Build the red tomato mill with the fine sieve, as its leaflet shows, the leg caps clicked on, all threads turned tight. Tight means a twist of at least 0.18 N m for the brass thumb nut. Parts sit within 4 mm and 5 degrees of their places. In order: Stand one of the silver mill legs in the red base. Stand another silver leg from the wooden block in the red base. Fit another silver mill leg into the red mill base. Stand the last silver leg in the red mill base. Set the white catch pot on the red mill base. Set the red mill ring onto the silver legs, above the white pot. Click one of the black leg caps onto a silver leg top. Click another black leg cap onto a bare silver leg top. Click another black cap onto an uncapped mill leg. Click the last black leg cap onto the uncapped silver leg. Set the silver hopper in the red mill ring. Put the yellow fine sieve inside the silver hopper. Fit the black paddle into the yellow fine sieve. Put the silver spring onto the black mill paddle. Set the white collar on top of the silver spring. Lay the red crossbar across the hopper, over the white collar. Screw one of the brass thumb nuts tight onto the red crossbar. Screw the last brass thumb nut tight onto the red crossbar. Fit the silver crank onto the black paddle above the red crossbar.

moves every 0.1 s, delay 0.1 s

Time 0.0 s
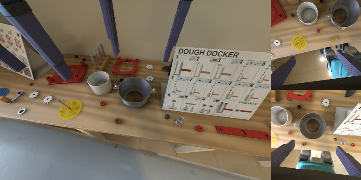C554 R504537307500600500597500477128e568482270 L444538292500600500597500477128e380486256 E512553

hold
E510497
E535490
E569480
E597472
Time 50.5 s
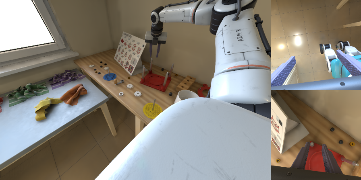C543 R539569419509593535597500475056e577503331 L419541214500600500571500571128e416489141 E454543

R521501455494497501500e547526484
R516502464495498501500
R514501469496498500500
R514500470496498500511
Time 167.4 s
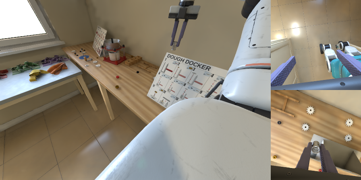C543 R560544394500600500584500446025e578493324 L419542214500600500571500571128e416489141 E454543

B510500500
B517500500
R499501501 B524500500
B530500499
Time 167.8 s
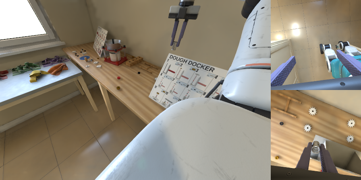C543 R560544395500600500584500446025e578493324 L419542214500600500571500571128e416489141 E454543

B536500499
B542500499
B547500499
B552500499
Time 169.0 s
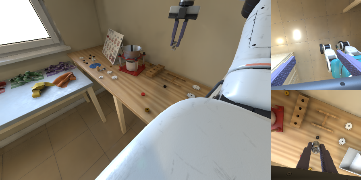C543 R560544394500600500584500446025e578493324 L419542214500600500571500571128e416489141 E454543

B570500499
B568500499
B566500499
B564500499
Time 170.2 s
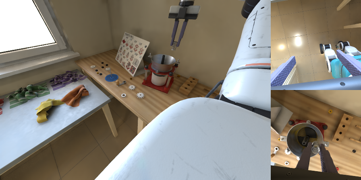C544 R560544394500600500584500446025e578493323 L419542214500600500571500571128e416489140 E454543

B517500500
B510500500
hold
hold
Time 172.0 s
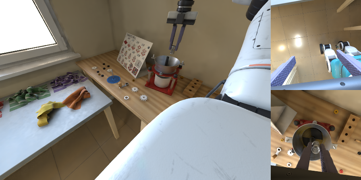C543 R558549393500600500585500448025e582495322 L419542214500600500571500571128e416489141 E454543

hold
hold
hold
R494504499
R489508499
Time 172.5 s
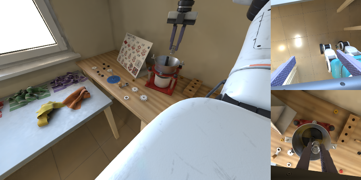C543 R558549392500600500585500448025e582495322 L419542214500600500571500571128e416489141 E454543

R487508499
R489507498
R494507498
R498506500
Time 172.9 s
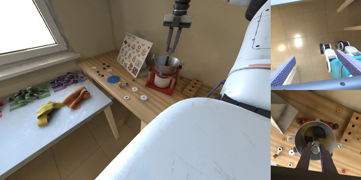C543 R553552392500600500585500448025e582495323 L419542214500600500571500571128e416489141 E454543

R500506501
R500505500
R500504500
R500503500
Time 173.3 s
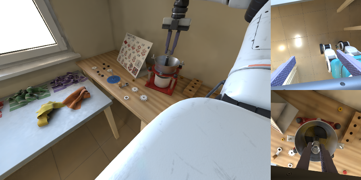C543 R553555392500600500585500448025e582496323 L419542214500600500571500571128e416489141 E454543

hold
R500501500
hold
hold
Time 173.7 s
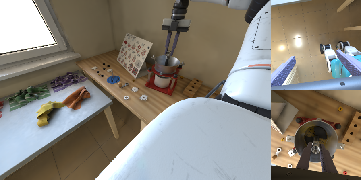C543 R553556392500600500585500448025e583496323 L419542214500600500571500571128e416489141 E454543

R500509500
R500518500
R501525500
R500528500
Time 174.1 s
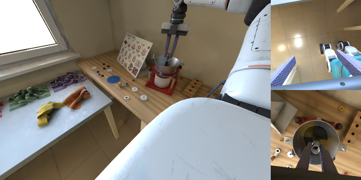C543 R553563392500600500585500448025e585499324 L419542214500600500571500571128e416489141 E454543

R500528500
R500524500e504507501
R500517500e502504501
R500509500e501502501
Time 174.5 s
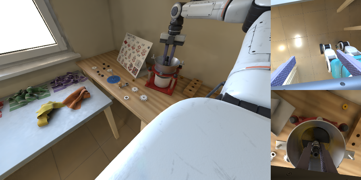C543 R553573392500600500585500448025e587502324 L419542214500600500571500571128e416489140 E454543

R500504500
hold
hold
R500502500500500500500
R500501500500500500519
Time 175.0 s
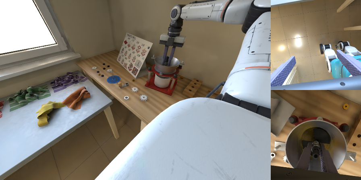C543 R553573392500600500585500448025e587502325 L419542214500600500571500571128e416489141 E454543

R500500500
hold
hold
hold
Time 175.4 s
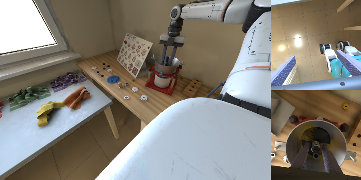C543 R553573392500600500585500448044e587502324 L419542214500600500571500571128e416489141 E454543

hold
R500498500
R500486500
R500472500
R500463500
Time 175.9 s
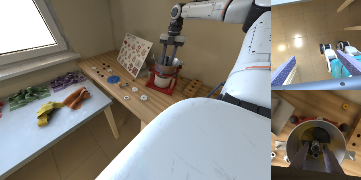C544 R553569392500600500585500448044e586500324 L419542214500600500571500571128e416489140 E454543

R498460499500501500503
R488462493500505500500
R476469486500509500500
R465490480500509500500e490483493
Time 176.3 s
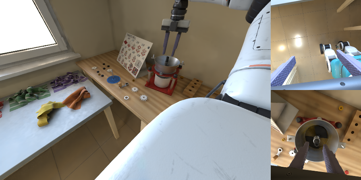C543 R549552390500600500582501443046e581493322 L419542214500600500571500571128e416489141 E454543

R457513476500508500500
R455525475500507500500
R454528474500507500500
R454528474500507501500
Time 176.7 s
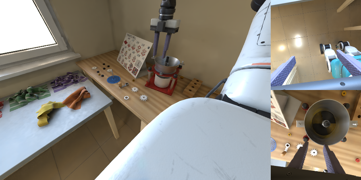C543 R531558379501600501575500434047e577489320 L419542214500600500571500571128e416489141 E454543

R454528474499507501503
R454528474499507501500e482503511
R454528474500507501500e482507514
R455529475500507501500e479509515
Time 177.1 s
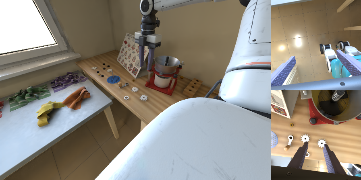C543 R511570368501600500567499426050e568488325 L419542214500600500571500571128e416489141 E454543

R456531476500507501500e477512517
R460537478500507501500e475514517
R465542481500508502500e477519519
R475544487500507502503e480520517
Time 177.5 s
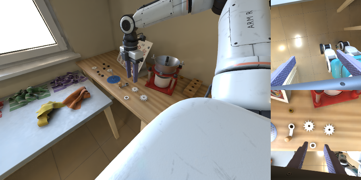C543 R492585358502600500559499419050e556494332 L419542214500600500571500571128e416489141 E454543

R484543492500506501500
R491537496500505501500
R496529498500504501500
R499516500
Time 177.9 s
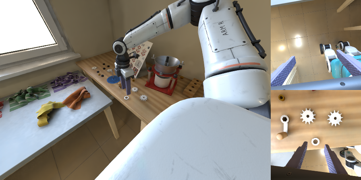C543 R486602354501600500551500414053e548500336 L419542214500600500571500571128e416489141 E454543

hold
hold
hold
hold
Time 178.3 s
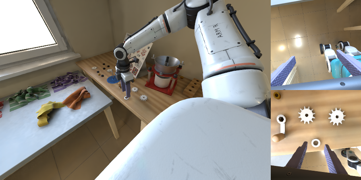C543 R486605354500600500550500414053e548500337 L419542214500600500571500571128e416489141 E454543

hold
R500510500
R500519500
R499521500
R500518500500500501500
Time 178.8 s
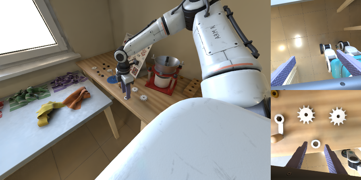C543 R486610354500600500550500414053e546502338 L419542214500600500571500571128e416489141 E454543

R501514500
R500510500
hold
hold
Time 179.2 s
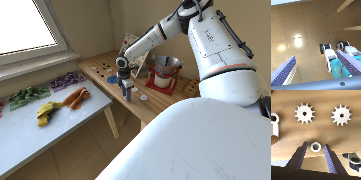C543 R486616354500600500550500414053e545504339 L419542214500600500571500571128e416489141 E454543

hold
R500500500500500500492
hold
hold
hold
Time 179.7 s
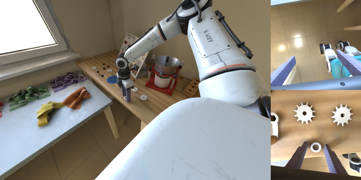C543 R486616354500600500550500414047e545504339 L419542214500600500571500571128e416489141 E454543

R500500500500500500492
hold
R500500500500500500492
hold
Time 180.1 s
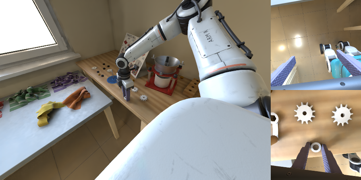C543 R486616354500600500550500414030e545504339 L419542214500600500571500571128e416489141 E454543

R500500500500500500492
hold
hold
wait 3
R500488500
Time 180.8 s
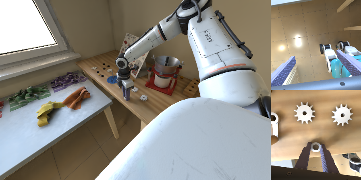C543 R486616354500600500550500414029e545504339 L419542214500600500571500571128e416489141 E454543

R500475500
R500464499
R501456500
R504448502500501499500
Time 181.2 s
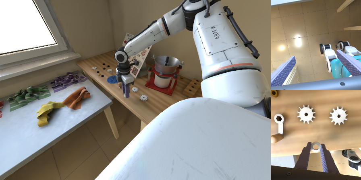C543 R486604354499600500550501414029e550499336 L419542214500600500571500571128e416489141 E454543

R507445505
R515447509
R524451515
R533460521
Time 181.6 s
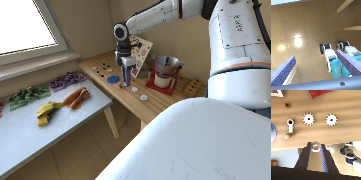C543 R491580357499600500550501413029e561493331 L419542214500600500571500571128e416489141 E454543

R540468525500501500500
R544475527
R546480528
R547482530
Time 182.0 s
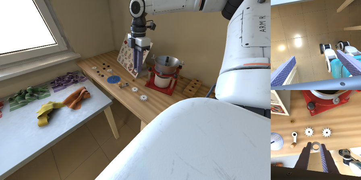C543 R508566368498600500549501413029e575496328 L419542214500600500571500571128e416489141 E454543

R547482530
R548482531500501498500
R548482530
R547482530
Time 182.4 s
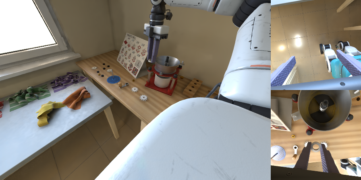C543 R529558381499600499548500412029e581500326 L419542214500600500571500571128e416490141 E454543

R546482530
R543485528
R538490524501501499500
R527502518
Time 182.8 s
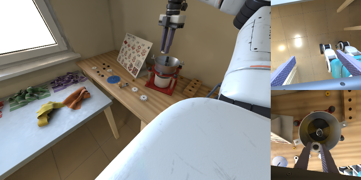C543 R549550392499600499548500412029e581501327 L419542214500600500571500571128e416490140 E454543

R516513511
R507512506
hold
hold
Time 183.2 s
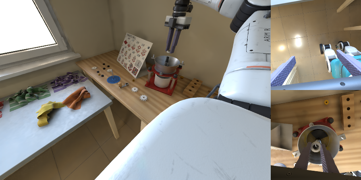C544 R555554396499600500547500412029e582503328 L419542214500600500571500571128e416489140 E454543

hold
R500500500
R500501499
R498504495
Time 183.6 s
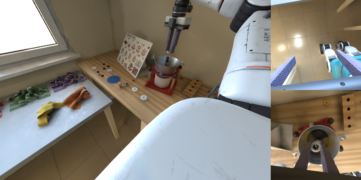C543 R555554396499600500547500412029e582503328 L419542214500600500571500571128e416489140 E454543

R496507490
R496508488
R496507490
R498507494
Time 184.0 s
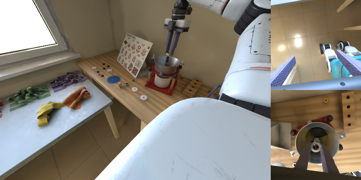C543 R554557392500600500547501412029e587505326 L419542214500600500571500571128e416489141 E454543

R499506498
R500505500
R500505500
R500504500
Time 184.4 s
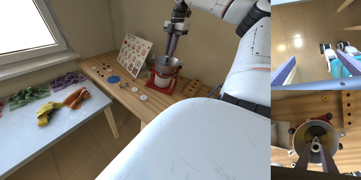C543 R553559391499600500547500412029e588507326 L419542214500600500571500571128e416489141 E454543

R500503500
R500502500
hold
hold
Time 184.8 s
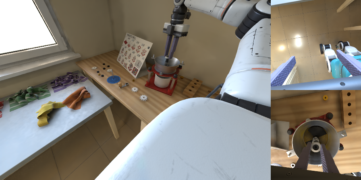C543 R553560391499600500547500412029e588507326 L419542214500600500571500571128e416489141 E454543

R500506500
R500513500
R500515500
R500513500
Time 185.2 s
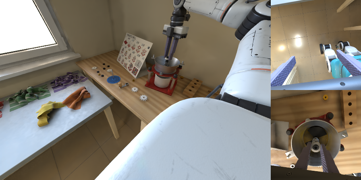C543 R553564391500600500547500412029e589510326 L419542214500600500571500571128e416489141 E454543

R500510500
R500507500
hold
hold
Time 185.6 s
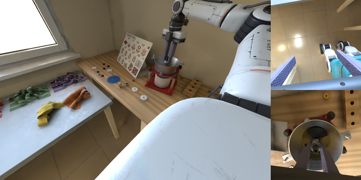C543 R553568392499600500547500412029e590511327 L419542214500600500571500571128e416489141 E454543

R500501500500500500523
hold
hold
hold
